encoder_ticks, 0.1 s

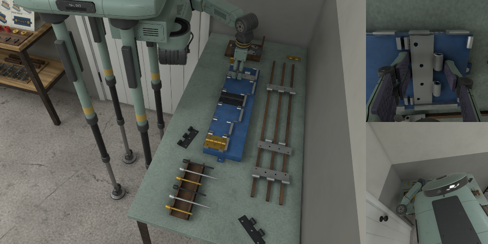R joints -96 96 78 141 80 94 -37, 502 140 50, 1 6 -100, 16 99 6, 52. Torso joints 608. Base. Camera 412 -936 869, -10 66 -75, 99 15 0
957,3143,2941,3648,2955,3121,1633,52,608,0,0,2048

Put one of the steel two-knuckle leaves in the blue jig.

960,3153,2918,3642,2932,3129,1632,52,607,0,0,2048
